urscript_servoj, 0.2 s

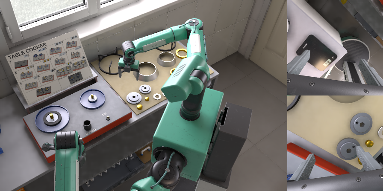R joints 104 75 -114 115 -91 79 -60, 486 -416 141, 0 0 -100, -99 -17 0, 92. L joints 101 70 -78 130 -72 105 -117, 406 310 322, 0 0 -100, 0 -100 0, 110. Torso joints 616. Base. Camera -18 764 1428, 22 -63 -75, -93 -36 3
servoj([1.8211, 1.3112, -1.9844, 2.0117, -1.5902, 1.3838, -1.0542]) # right
rq_move(41) # right
servoj([1.7712, 1.2178, -1.3605, 2.2653, -1.2558, 1.8268, -2.0462]) # left
rq_move(0) # left
set_torso([0.616])
set_base([0.000, 0.000, 0.0000])

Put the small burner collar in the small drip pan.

servoj([1.8144, 1.4438, -1.9785, 2.0338, -1.6192, 1.4085, -1.1295]) # right
set_base([0.000, 0.000, -0.0004])
